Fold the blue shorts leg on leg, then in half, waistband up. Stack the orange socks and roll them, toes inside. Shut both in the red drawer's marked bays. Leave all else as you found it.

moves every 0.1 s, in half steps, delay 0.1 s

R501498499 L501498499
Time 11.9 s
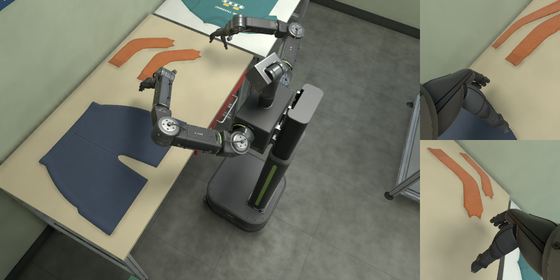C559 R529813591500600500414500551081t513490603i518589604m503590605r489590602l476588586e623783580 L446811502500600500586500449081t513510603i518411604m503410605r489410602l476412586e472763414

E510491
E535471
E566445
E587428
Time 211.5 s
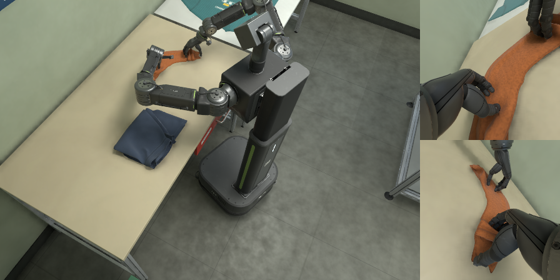C559 R494831588507600493400506495071t513498604i518581605m503581605r490581602l477581589e581755604 L446833568500600500525500403025t513480604i517442606m503442606r489441602l477440592e447776472

R527500501e523514508 Lt500499500
R527498501e526514508 Lt500499500i500500499m500499500
R527500501e524510507 Lt500499500m500500501
R527500501e523508505 Lt500501500m500500501
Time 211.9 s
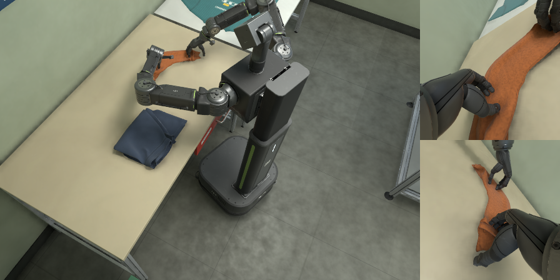C559 R499831588507600493400506495071t513498604i518581605m503581605r490581602l477581589e586756605 L446833568500600500525500403025t513479604i518442605m503441605r489441602l477440592e447775472

R528500499 Lm500500501
R528500499 Lm500500499
R528500499m500499500
R525500500i500499500m500498500 Li500499501
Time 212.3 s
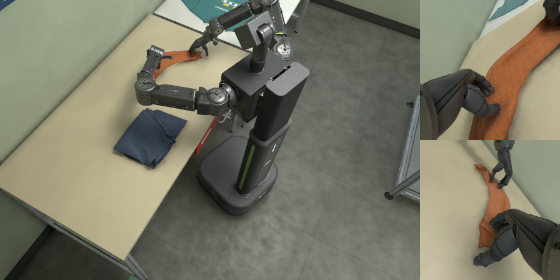C559 R503831588507600493400506495072t513498604i518581605m503582605r490581602l477581589e590756606 L446833568500600500525500403025t513480604i518442605m503442605r489441602l477440592e447775472

R527500501 Lm500499500
R527500501m500497500
R527502501500500497500i500498500m500496500
R524502498e520510502 Lm500500501
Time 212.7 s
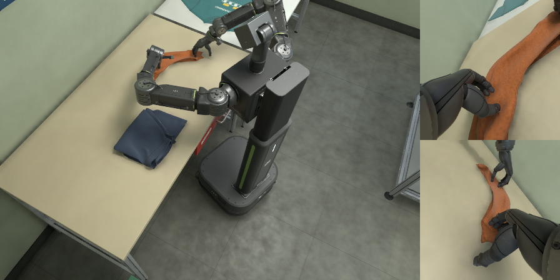C559 R508831589507600493400506495071t513498604i518580605m503582605r490581602l477581589e595757606 L446833568500600500525500403025t513479604i518442605m503441605r489441602l477440592e447775472

R520500500i499500500e517514503
R517498500i500501500m500501500e517516503
R514498500e517512503
R513498498 Li501499500
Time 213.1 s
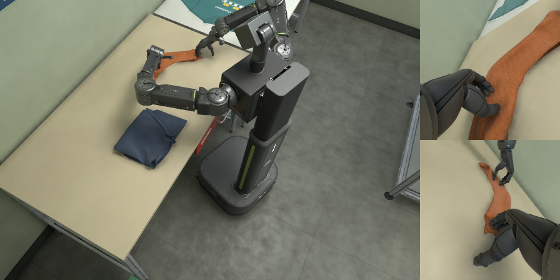C559 R511831589508599493400507495069t513498604i517580605m503579605r490581602l477581589e599758607 L446833568500600500525500403025t513480604i517442605m503442605r489441602l477440592e447776472

hold
hold
R504500499
hold
R501500499 Li500499500
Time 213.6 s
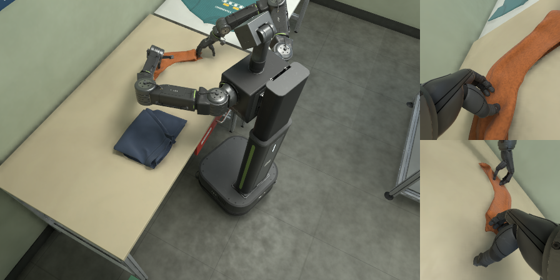C559 R513831589508599493400507495070t513498604i518580605m503580605r490581602l477581589e601759607 L446833568500600500525500403025t513480604i518442605m503442605r489441602l477440592e447775472

Lt500500501
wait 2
Li499499501
R504498499
R507498498
R516498498 Lt500501500i500499500
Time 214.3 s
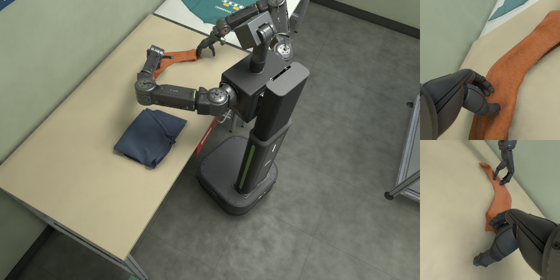C559 R513831589508599493400507495070t513498604i518580605m503580605r490581602l477581589e601759607 L446833568500600500525500403025t513479605i517442606m503442605r489441602l477440592e447775472

R524500498
R530500498 Lt500501499
R533500501
R534494499501500501500
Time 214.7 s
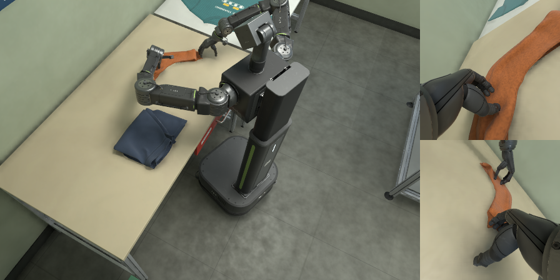C559 R516831589508599493400507495070t513498604i518580605m503580605r490581602l477581589e605760607 L446833568500600500525500403025t513479605i517442606m503442605r489441602l477440592e447775472

R533486501503498506500
R528478499504496507500
R520472500507496507500
R508470500506496506500 Lm499499500
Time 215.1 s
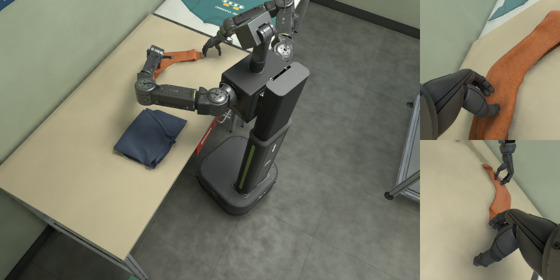C559 R522830589505600495400505494070t513498604i518580605m503580605r490581602l477581589e612760606 L446833568500600500525500403025t513480604i517442606m503442605r489441602l477440592e447775472

R497472500 Li501499500
R486472503503498503500
R479474505503498503500 Lm500499500
R472476506503496503500
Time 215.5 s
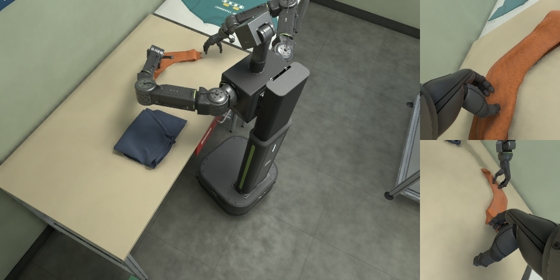C559 R522825590502600498400502493070t513498604i518580605m503580605r490581602l477581589e614759605 L446833568500600500525500403025t513480604i518442605m503442605r489441602l477440592e447776472

R466478503503496503500e468482502 Lt500500501i500499500
R466482503503498503500
R473486502 Lm501500500
R482492502
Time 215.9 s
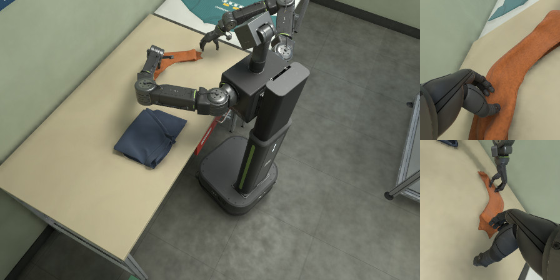C559 R516821591501600500400501491070t513498604i518580605m503580605r490581602l477581589e610757605 L446833568500600500525500403025t513479605i518442605m503441605r489441602l477440592e447776472

hold
Lt500501500
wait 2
R493500496500498503500t500505500i500495500m500495500r500495500l500496502
R482500496
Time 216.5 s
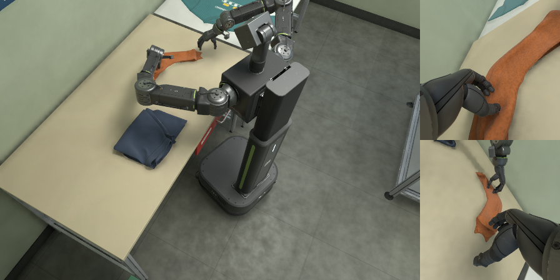C559 R514820591500600500400500491070t513498604i518580605m503580605r490581602l477581589e608756606 L446833568500600500525500403025t513479605i518442605m504442605r489441602l477440592e447776472

R466502495500500506500t500505500i500495500m500495500r500495500l500496502 Lt500501499m499500500
R455506495500500506500t500505500i500496500m500496500r500495500l500496501
R450512491499500507500t500505500m500499500 Li499500500m499500501
R452516492500500508500t501514500i500492500m500496500
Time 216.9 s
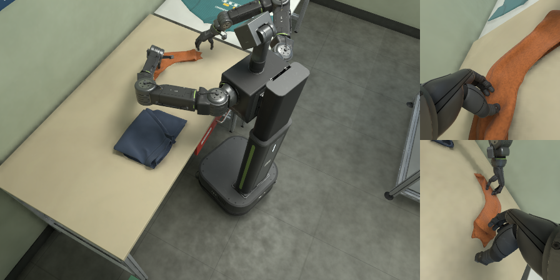C559 R509821591498600500401498490058t513503604i518575605m503575605r490575602l477576591e603756606 L446833568500600500525500403025t513480604i518442605m503442605r489441602l477440592e447776472

R459520494500500508500t500502500i500498500m500499500 Lt500498500i500501500r500504500l500505500
R469524495500500508500t500498500i500501500m500499500l500501499 Lt501493499i500503499m501501499r500505500
R479526496500500508500i500503500 Lt501490498i500505499m501502499
R487528496499500507500 Lt501493499r500503500l500502500
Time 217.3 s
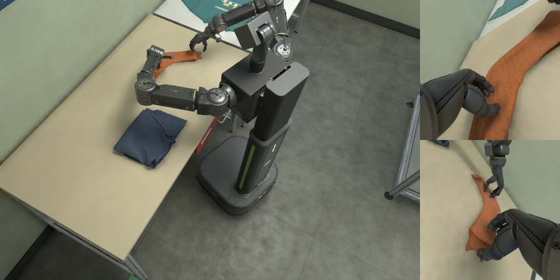C559 R501824590494600499401494490049t513509605i518571605m503572605r490573602l477571593e596758607 L446833568500600500525500403023t513478604i517443605m503442605r489444602l477443592e447776472

R494532497500500506500l500501500e484516502 Lt500498500i500502500l500502500
R499536499 Lt499502501r500502500
R501534499500500503500 Li500499501l500502500
R501526499l499503499 Lt500503501r500502500
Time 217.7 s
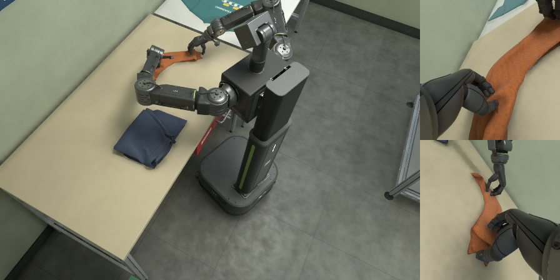C559 R499830590491600499401491490053t513507605i518572605m503572605r490573602l478571593e594761607 L446833568500600500525500403015t513472603i517446604m504444604r489447602l477446592e447775472

Rl499504499 Lt500502501l500502500
Lt500502501m500501501
Lr500501500
hold
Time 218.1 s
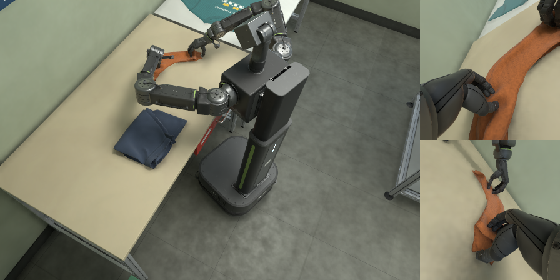C559 R499833590490599499401490490053t513507605i518572605m503572605r490573602l477574592e594763607 L446833568500600500525500403017t513475604i517446605m504444605r489449602l477448592e447775472

Li500501500m500501500r500502500l500501500
R500502497t500502500i500497500m500497500r500497500l500498500
R494502497t500508500i500492500m500492500r500492500l500492500
R490504499499500504500t500512500i500488500m500488500r500488500l500489500
R487504499499502507500i500488500m500488500r500488500l500490500 Ll500501500
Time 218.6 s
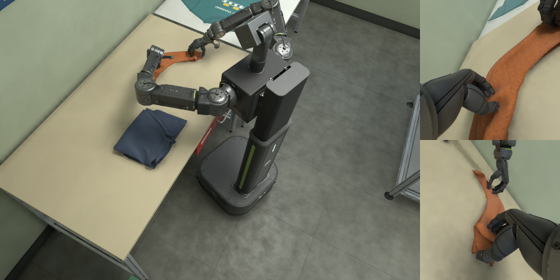C559 R499833590490599499401490490050t512507605i518569605m504569605r490570602l477571592e593763607 L446833568500600500525500403016t513475604i517447605m504445605r489451602l476449592e447775472

R489504497500502508500t500511500i500488500m500488500r500488500l500489500
R490504499500500508500t500511500m500490500l500489500
R493504499499500507500t500511500i500494500m500495500r500495500l500496500 Lm500501500
R494506500499500507500t501503499i500497499r500494500l500494500
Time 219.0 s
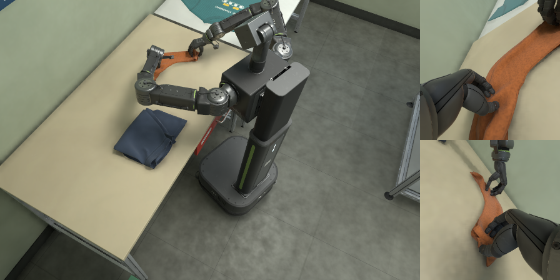C559 R496833589486599499402486490022t512520605i518555606m504554606r490554602l477556592e593765607 L446833568500600500525500403016t513475604i517447605m504445605r489451602l476450592e447775472

R494504500500500508500t501513496i499490497m500495498r500492500l500493500
R496504499500500508500t503522491i499485495m500491497r500492500l500492500
R496504499499500510500t503528488i499483494m500490497
Rt503521491
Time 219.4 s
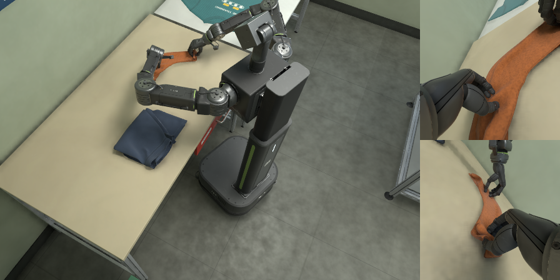C559 R495833589481598498402481490005t513531602i517548604m503549604r490547603l476548592e593767608 L446833568500600500525500403016t513475604i517447605m504446605r489451602l476450592e447775472

R499500499499500507500t500495502i500502501m500501501r500503499l500504499
R499500499499500507500t499495503i501503501m500503501r500506499
R497502500500500508500t499495503i501504501m500504501r500506499l500505500
R499502499500502508500r500503500
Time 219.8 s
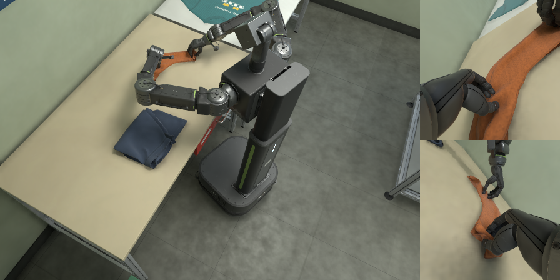C559 R494833589477597498403477490009t513529604i517550605m503550605r489550602l477551591e594769608 L446833568500600500525500403016t513475604i517447605m504446605r489451602l476450592e447775472

R499504499499502507500t499497501
Ri500499500m500499500
R499506499500500503500i500499500m500499500
R500506500
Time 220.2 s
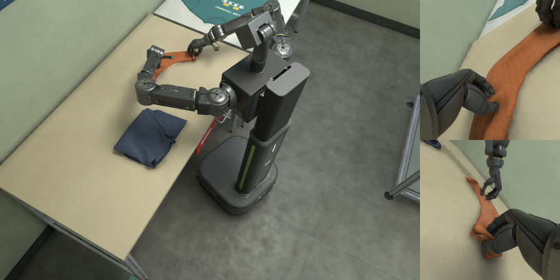C559 R494833589473596497404473491012t513527605i518552606m503552606r489552602l477553592e596771608 L446833568500600500525500403016t513475604i517447605m504446605r489451602l476450592e447775472

hold
Rt499498501
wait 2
R497506500500500497500t499503499i500498499m500499499r500495500l500495500
R496504499500500494500t500510497i500494498m500497499r500493500l500493500
R493502499501498490500t501516494i499491497m500495498
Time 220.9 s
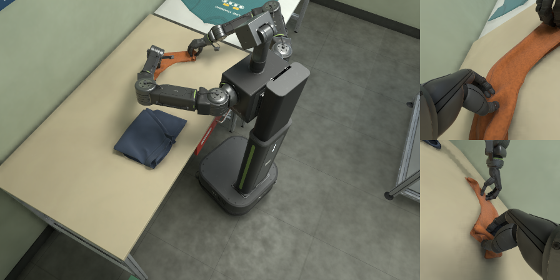C559 R494833589473596498404473491010t513528605i518551605m503551605r489551602l476552592e596771608 L446833568500600500525500403016t513475604i517447605m504446605r489451602l476450592e447775472

R490498499503498483500t502520491i499489496m501494498e460458495
R490494499502500477500t502519492i499489496r500498500e450446491
R491492497502500472500
R493492499505500469500t500499500i500501500m500501500r500501500l500502500
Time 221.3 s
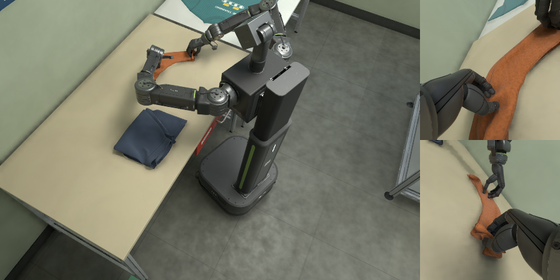C559 R493833589482598498402482490004t513532604i517549605m504549605r489545602l476546592e590765607 L446833568500600500525500403016t513475604i517447605m504447605r489451602l476450592e447775472

R494492497504500467500t500508498i500496499m500498500r500499500l501500500
R494492497504500467500t499499501i500502501m499499501r500503500l500504500
R494494497504500467500t500505499i500498500m500499500r500499500l500500499
R493494496504500467500t501512496i500494498m500497499r500498500l500499500
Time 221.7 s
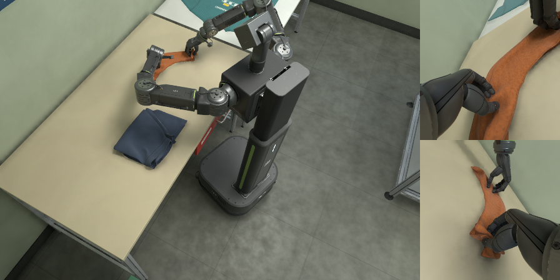C559 R492832589501600500400501490005t513531604i517550605m504549605r489546602l477547592e582758605 L446833568500600500525500403016t513475604i517447605m504447605r489451602l476450592e447775472

R491494497504500467500t499500500i500497500m500499500r500501500l500502500
R491494497504500467500t499499500i500497500m500498500
R491494497505500469500
R490494496505500469500l500501500
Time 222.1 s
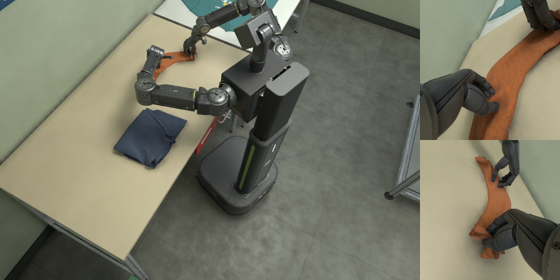C559 R491831589521598502403521490006t513530605i518549606m503548606r489547602l477549592e573756602 L446833568500600500525500403016t513475604i517447605m504447605r489451602l476450592e447775472

R490496496505500469500i500498499r500501500
R490498496504500467500t500503499
R491498497504500467500
R491498497502500472500t500504499
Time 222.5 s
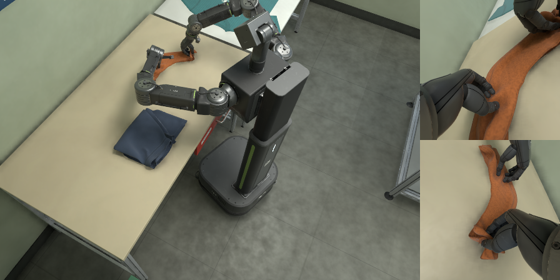C559 R490831589539592504409540491006t513529605i518547605m503547605r489548602l477550592e564756598 L446833568500600500525500403016t513475604i517447605m504447605r489451602l476450592e447775472

R493498499504500476500
R496500499503500483500t500504499
R497500497503500489500t500504499e473504482
Rt500505499
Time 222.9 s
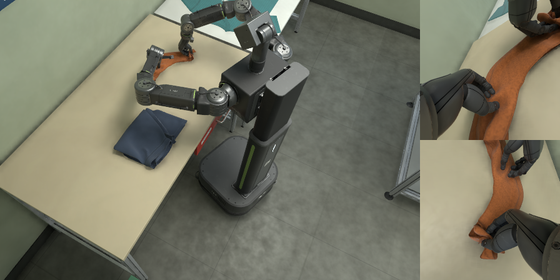C559 R489830589553584505416554492006t513529605i518547605m503547605r489548602l477550592e556758593 L446833568500600500525500403016t513475604i517447605m504447605r489451602l476450592e447775472

R501498499
Rm500500499
Rt500505498i500499500
hold
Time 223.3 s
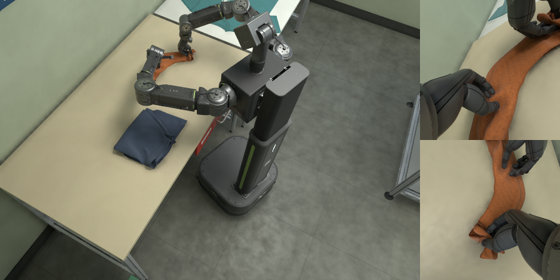C559 R489830589555583505417556492005t513530605i518548605m503548605r489548602l477550592e554757592 L446833568500600500525500403016t513475604i517447605m504447605r489451602l476450592e447775472

Rt500505498
hold
Rm500498500
R497500500500500497500i500497499
R493498499500500494500
R489498497500498494500
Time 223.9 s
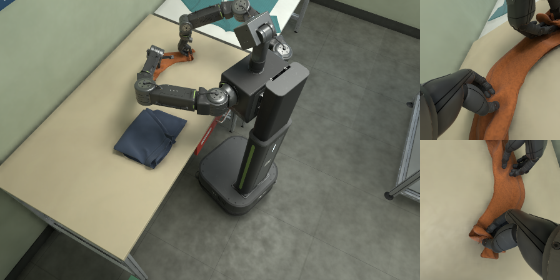C559 R488830589556583505418556492005t513531604i518549606m503548605r489548602l477550592e554757592 L446833568500600500525500403016t513475604i517447605m504447605r489451602l476450592e447775472

R489498497500498494500t500505499
R489500497501500493500i500497499
R491500497501500493500
R494500497
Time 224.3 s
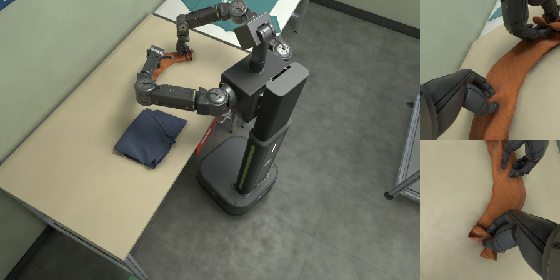C559 R486830589559581506420559492005t513531604i518548605m503548605r489548602l477550592e550759589 L446833568500600500525500403016t513475604i517447605m504447605r489451602l476450592e447775472

Rt500505499
Rm500498499
hold
hold
Ri499497499
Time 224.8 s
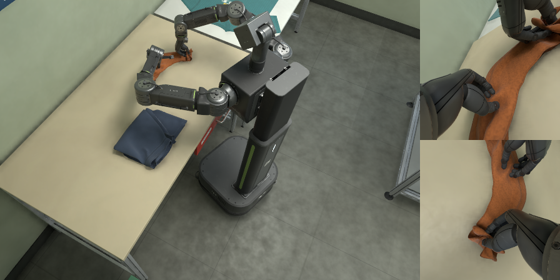C559 R485830588561579506421561492004t513531605i518548605m503548605r489548602l477550592e548760588 L446833568500600500525500403016t513475604i517447605m504447605r489451602l476450592e447775472

R501498501500500506500t500499498i499502499m499503499r500505500l500505500
R500498503497500517500t500492499i499509499m499511499r500507500l499510500
R499498501498502528500t500487499i500514499m500514499r500512500l499512500
R499498501498502534500t500487499i500512500m500511500l500509500
R499498499496502535500t500493501i500506501m501505501e544486529
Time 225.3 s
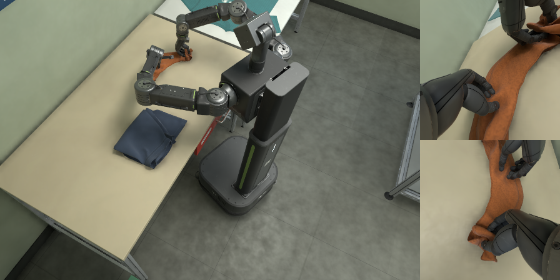C559 R485830589556583506418556491014t512527604i517553605m502554604r489554602l476557592e552759591 L446833568500600500525500403016t513475604i517447605m504447605r489451602l476450592e447775472

R499498499495500534500i500501501m501501501
R499498499495500534500
R499498499495500534500
R499498499496500535500
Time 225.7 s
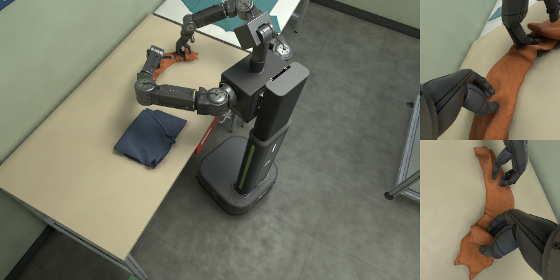C559 R483830589535594504407535491031t512517605i517561605m504561605r489561602l476563592e560757596 L446833568500600500525500403016t513475604i517447605m504447605r489451602l476450592e447775472

R499498499496500535500
R500498500496500535500
R500498500495500534500
R500498500495500534500
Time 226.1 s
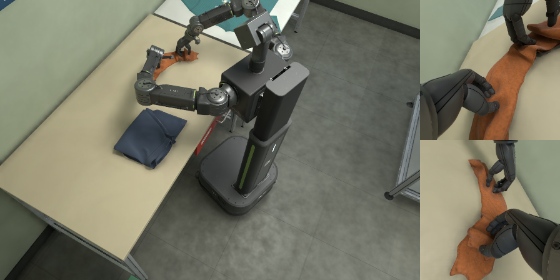C559 R482830588515599502402515491031t512517605i517561605m504561605r489561602l476563592e568757600 L446833568500600500525500403016t513475604i517447605m504447605r489451602l476450592e447775472

R501498499495500534500
R501498499498500534500
R503496497498500534500
R503496497498500528500e528512511
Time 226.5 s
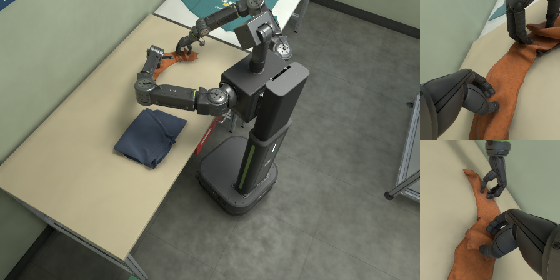C559 R481830589494600500401494490031t512517605i517561605m504561605r489561602l476563592e575759603 L446833568500600500525500403016t513475604i517447605m504447605r489451602l476450592e447775472

R503498497497500517500
hold
hold
hold
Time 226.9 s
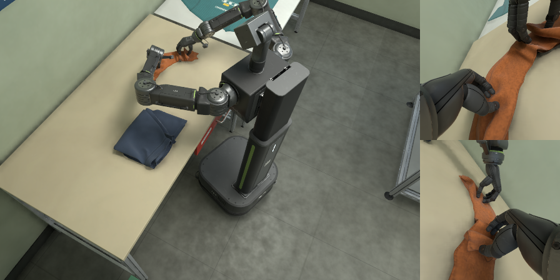C559 R481830588482598499402482491031t512517605i517561605m504561605r489561602l476563592e578760604 L446833568500600500525500403016t513475604i517447605m504447605r489451602l476450592e447775472

R503488497499500499500
R504478496500500497500
R514464497500500494500
R525458497501498490500
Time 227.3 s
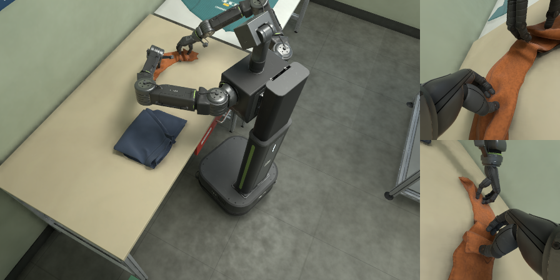C559 R481827588483598498402483491031t512517605i517561605m504561605r489561602l476563592e579759604 L446833568500600500525500403016t513475604i517447605m504447605r489451602l476450592e447775472

R544460501500500489500
R557468502501500487500e542470502
R564480506500500489500e547478503
R567490506501500490500
